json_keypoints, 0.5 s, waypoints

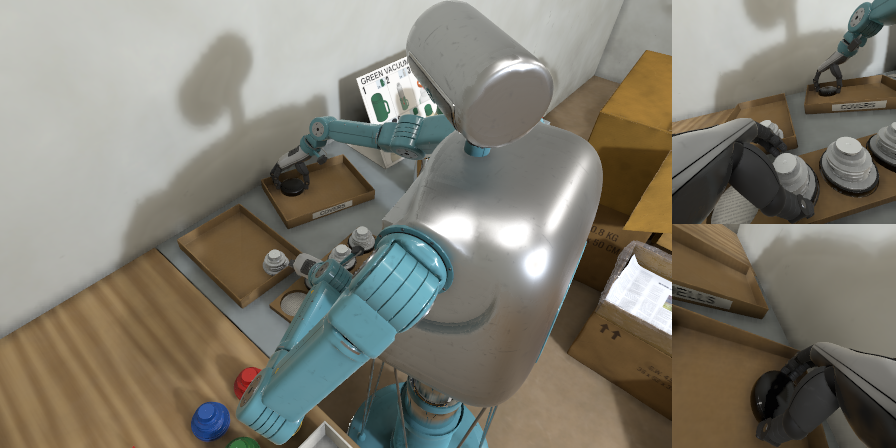R 635 -249 870, -3 4 -100, 87 49 0, 70, tips 15 5 124, 21 90 125, 4 90 125. L 348 11 896, 7 -48 -87, -100 -5 -5, 75, tips 16 -2 124, 20 -91 126, 4 -92 125. Base. Camera -115 601 1796, 41 -59 -70, -83 -56 -1
{"right": {"points": [638.5, -253.7, 990.3, 596.0, -270.5, 870.5, 674.8, -226.5, 870.4], "thumb": [15.0, 4.7, 124.2], "index": [21.3, 89.9, 125.3], "middle": [4.3, 90.0, 124.9]}, "left": {"points": [339.4, 68.2, 1001.4, 300.4, 8.0, 894.1, 394.8, 13.0, 898.8], "thumb": [16.2, -2.2, 124.3], "index": [20.5, -91.4, 125.7], "middle": [3.9, -92.3, 125.2]}, "base": [0.0, 0.0, 0.000]}

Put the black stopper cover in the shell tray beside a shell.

{"right": {"points": [638.6, -253.6, 1003.2, 603.1, -266.5, 883.4, 668.1, -230.3, 883.3], "thumb": [16.0, 22.7, 123.2], "index": [20.4, 77.8, 125.4], "middle": [4.3, 83.0, 124.9]}, "left": {"points": [347.2, 71.9, 1056.0, 297.6, 5.0, 954.2, 404.9, 14.5, 952.6], "thumb": [15.1, 5.3, 124.4], "index": [21.5, -97.5, 125.7], "middle": [3.8, -98.3, 125.2]}, "base": [0.0, -0.1, 0.000]}
